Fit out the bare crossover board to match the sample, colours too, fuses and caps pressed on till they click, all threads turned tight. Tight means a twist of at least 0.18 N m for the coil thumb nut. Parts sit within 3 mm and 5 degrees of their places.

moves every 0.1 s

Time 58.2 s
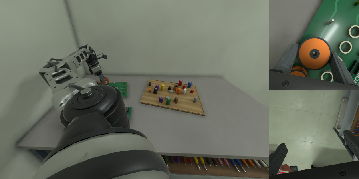C533 R590510204500600500470500595110e556477143 L448588413531594512535500406060e434540334 E572533

L500508499
L500512500
L500513500
L500509500
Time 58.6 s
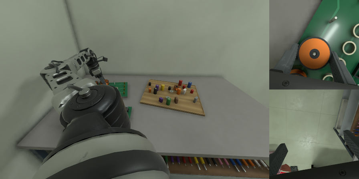C533 R590510204500600500470500595110e556477143 L448593412531594512535500406060e434542334 E572533

L500505500500500500513
hold
hold
L499501500
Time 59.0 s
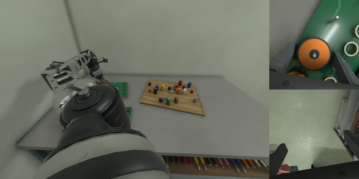C533 R590510204500600500470500595110e556477144 L448594413531594512535500406073e434542334 E572533

hold
hold
L499493499
L499484499e499498500
L500475500
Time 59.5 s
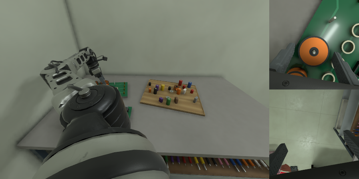C533 R590510204500600500470500595110e556477144 L448590412531594512535500406073e434541334 E572533

L503471500500499500468
L511478497499495501500
L521488493499491502500
L535495488499484503500
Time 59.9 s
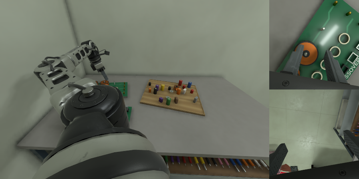C533 R590510204500600500470500595110e556477144 L455582410527595514545500411041e432538332 E572533

L547498483498478504500
L553500480497474504500e497496497
L556501480496473503500e504498504
L556501479496473502500
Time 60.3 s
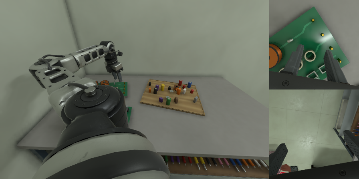C533 R590510204500600500470500595110e556477144 L478582402515597518575501434041e431537330 E572533

L557500479496473502500
L556500479495473502500
L557500478495473502500
L557501478495473501500e534500527
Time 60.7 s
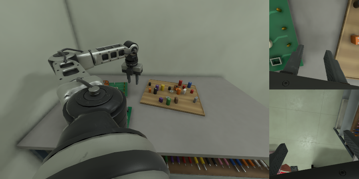C533 R590510204500600500470500595110e556477144 L503582392504599515595501468041e440533339 E572533

L557501478495473501500e539503526
L557500478494473500500
L557500478494473500500
L557500477494473499500
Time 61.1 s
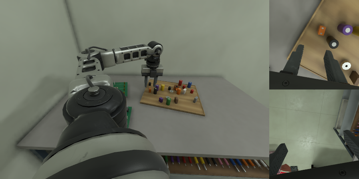C533 R590510204500600500470500595110e556477144 L528582382499600507600501508041e459533350 E572533

L557501478495473499500
L552504480496476498500
L545508483496479498500
L530508489497486499500
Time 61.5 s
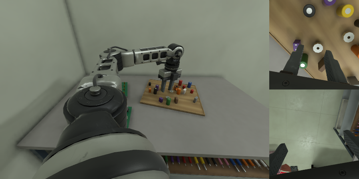C533 R590510204500600500470500595110e556477144 L549584373499600500591501541041e478534355 E572533

L515507494499493499500
L505504498500497499500
hold
hold
L500500500
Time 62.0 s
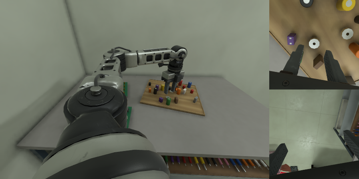C533 R590510204500600500470500595110e556477144 L551586373500600500589500545041e481535355 E572533

L500501500
L500508500
L500516500
L499522501
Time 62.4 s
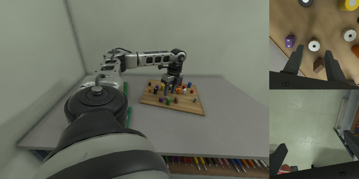C533 R590510204500600500470500595110e556477144 L551590373500600500590500545041e481535355 E572533

L499524500
L500519500
L501510500
L500504500
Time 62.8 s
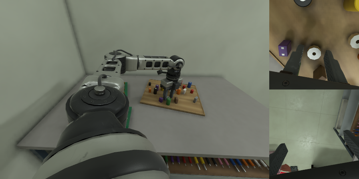C533 R590510204500600500470500595110e556477144 L551597373500600500589500545041e481537355 E572533

hold
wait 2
L500499500500500500460
hold
hold
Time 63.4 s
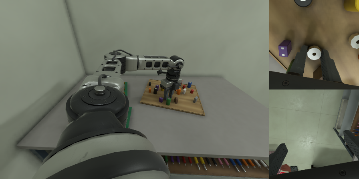C533 R590510204500600500470500595110e556477144 L551597373500600500589500545025e481537355 E572533

hold
L500496500
L500489500
L500479500
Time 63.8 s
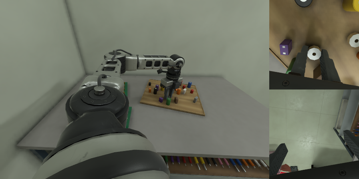C533 R590510204500600500470500595110e556477144 L551595373500600500590500545025e481536355 E572533

L500469500
L496468502500498500500
L489476504500494500500
L476486509500487500500
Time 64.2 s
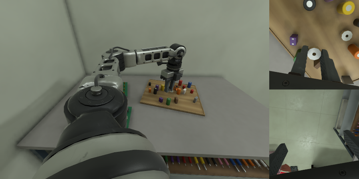C533 R590510204500600500470500595110e556477144 L549583373500600500588500548025e479534355 E572533

L460494515500478500500
L449499519500472500500
L444500521499469500500
L443500522499468500500e461500487
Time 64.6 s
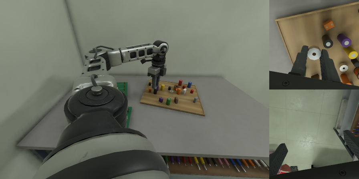C533 R590510204500600500470500595110e556477144 L529581381500600500563500578025e463533351 E572533

L442500522500468501500e464501486
L442500522500468501500e467501485
L442500522500468500500e471500486
L442501522500468500500e474501485
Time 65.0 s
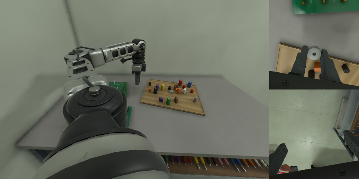C533 R589509204500600500470500595110e556477144 L503581391500600500518500598025e448533345 E572533

L442501522500468501500e480500487
L442500522500468501500e484500489
L442500522501468500500e487500491
L442500522501468500500e491500493
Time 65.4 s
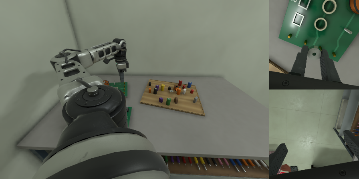C533 R590510204500600500470500595110e556477143 L481582400500600499475501597025e440534340 E572533

L442500522500469501500e496499496
L446501521500470501500e502499502
L451504519501473500500
L463505515501479500500
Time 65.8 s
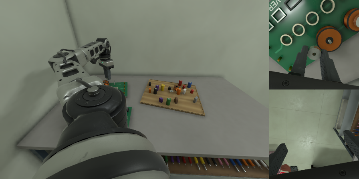C533 R590510204500600500470500595110e556477143 L454582410501600500431501572025e440533340 E572533

L478505509500488501500
L492504505500495501500
L498502502
hold
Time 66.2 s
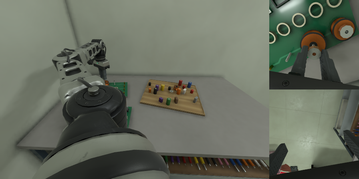C533 R590510204500600500470500595110e556477143 L448584413500600500423500563025e442533341 E572533

hold
hold
L501504500
L501508500
L501511500
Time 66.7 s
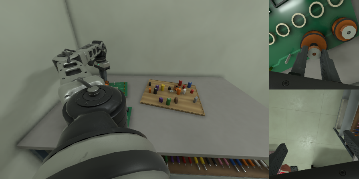C533 R590510204500600500470500595110e556477144 L448586413500600500423500564025e442534341 E572533

L501512500
L500509499
L500505500
hold
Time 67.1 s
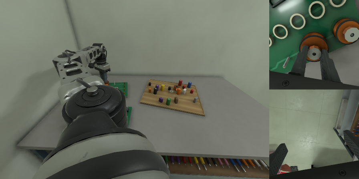C533 R590510204500600500470500595110e556477144 L448589413500600500423500563025e442535341 E572533

hold
hold
L501502500500523500500
L501502500500547500500e500502500
L501502500500556500500
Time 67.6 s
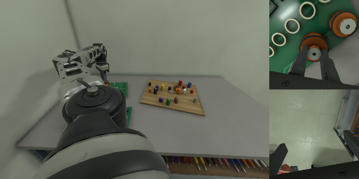C533 R590510204500600500470500595110e556477144 L448589413500600500448500585025e442535341 E572533

L501502500500556500500
L501501500500557500500
L500501499500557500500e500503499
L500501499500557500500
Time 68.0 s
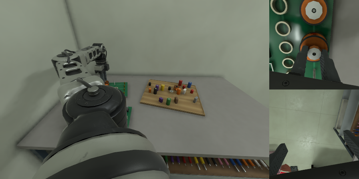C533 R590510204500600500470500595110e556477144 L448589413500600500529500596025e441534340 E572533

L500501500500556501500
L500501500500556501500
Re500499500 L500501500500557500500e500501500
L500501500499556500500
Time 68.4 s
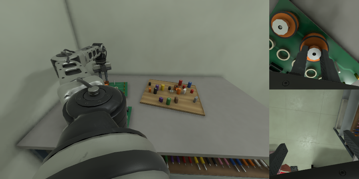C533 R590510204500600500470500595110e556477144 L448589413500600501591500541025e441534340 E572533

L500501500499556501500
L500501500500556500500e499500500
L500501500500556500500
L500501500500556500500
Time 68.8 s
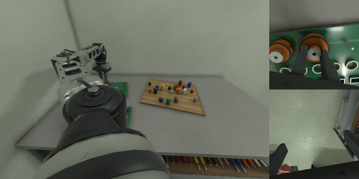C533 R590510204500600500470500595110e556477144 L448589412500600500592500460025e441534340 E572533

Re500499500 L500500500500556500500e501502500
L500500500500556501500
L500500500500556500500
L500500500500556500500
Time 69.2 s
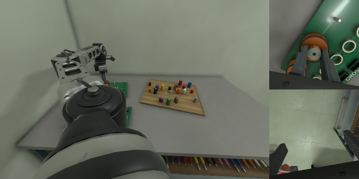C533 R590510204500600500470500595110e556477144 L448589412500600501531500405025e441534340 E572533

Re500499500 L500500500500556501500e501502501
L501500500499556501500
L501500500499555500500
L501500500500556500500
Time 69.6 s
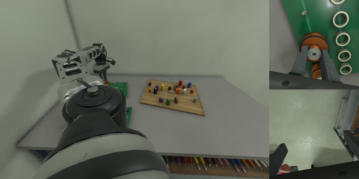C533 R590510204500600500470500595110e556477144 L448589413500600500450500413025e442534341 E572533

L501500500500556500500e500501501
L501500500499556500500
L501500500499552500510
L501500500500532500500
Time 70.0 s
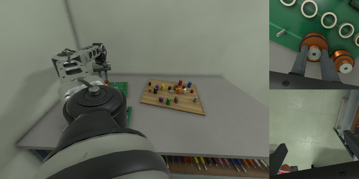C533 R590509204500600500470500595110e556477144 L448589413500600500405500469025e442533341 E572533

L500500500500512500500
hold
L500500500500495501500
Re500499500 L500500500500475501500e500503500
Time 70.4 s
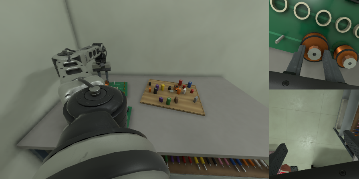C533 R590509204500600500470500595110e556477144 L448589413500600500401500486035e442533341 E572533

L500500500500453500500
L500500500500443499500
L500500499500441500500e498500499
L500500499500441500500
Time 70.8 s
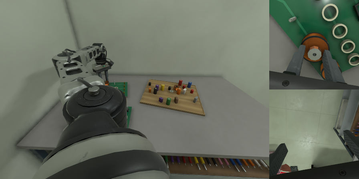C533 R590510204500600500470500595110e556477144 L448589413500600500440500420035e442534341 E572533

L500500500500441500500e498501499
L500500500501441500500
L500500500501441500500e498501499
L499500500500441500500
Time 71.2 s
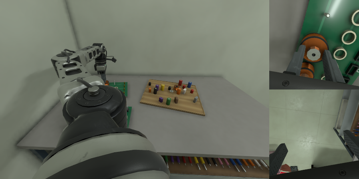C533 R590510204500600500470500595110e556477144 L448589412500600500524501403035e441534340 E572533

L500500500500441499500
L500500500500441500500e499501500
L500500500500441500500
L500500500500441500500
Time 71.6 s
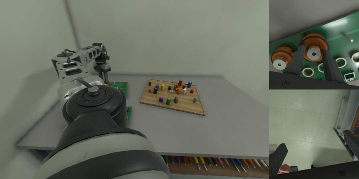C533 R590509204500600500470500595110e556477144 L448589413500600500591500458035e442534341 E572533

Re500499500 L500500500501441500500e499502500
L500500500501441500500
L500500500500441500500
L500500500500441500500e500500501
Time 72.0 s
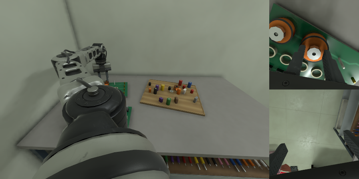C533 R590510204500600500470500595110e556477144 L448589412500600500590500544035e441534340 E572533

L500500500500441500500
L500500500500441500500
L500500500500441500500e500501501
L500500500500442500500
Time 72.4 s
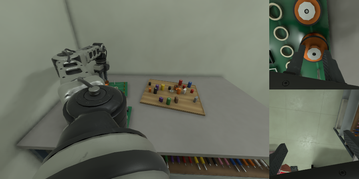C533 R590509204500600500470500595110e556477144 L448589413500600500523500597035e442534341 E572533

L500500500500442500500e500502500
L501500500501441500500
L501500500501445500466
L499500500500466500500
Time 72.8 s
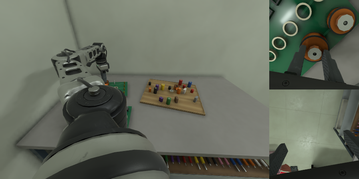C533 R590509204500600500470500595110e556477144 L448588413499600501441499581023e441533340 E572533

L500500499499488499500
hold
L500500499500500500500
L500500499500500500500
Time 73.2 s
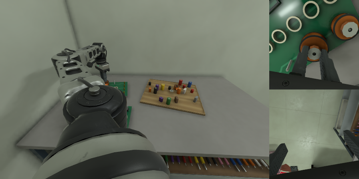C533 R590509204500600500470500595110e556477144 L448588413500600500432500574023e442533340 E572533

hold
hold
Re500499500 L500500499499525500500e500503500
L500500499499550500500
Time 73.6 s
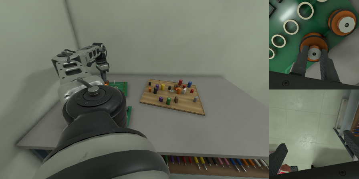C533 R590509204500600500470500595110e556477144 L448589413500600500443500582023e442534340 E572533

L500500499500559500500
Re500499500 L500500500500559500500e500501500
L500500500499559500500
L500500500500559500500
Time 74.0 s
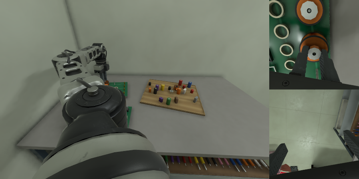C533 R590510204500600500470500595110e556477144 L448589413500600500539500592023e442534341 E572533

L500500500500559501500e499500500
L500500500500559501500
L500500500500559500500
L500500501500559500500e500500501
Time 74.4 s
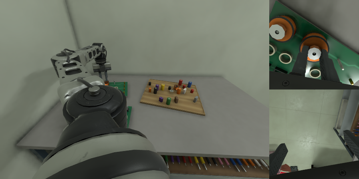C533 R590509204500600500470500595110e556477144 L448589412500600500596500528023e441533340 E572533

L500500501500559500500
L500500501500559500500
L501500501500559500500e500501501
L501500501500559501500
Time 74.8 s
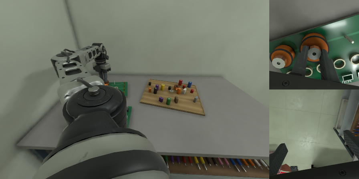C533 R590509204500600500470500595110e556477144 L448589412500600500582500443023e441534340 E572533

L501500501500559501500
L501500501500559500500e500501501
L501500500500559500500
L501500500500559500500
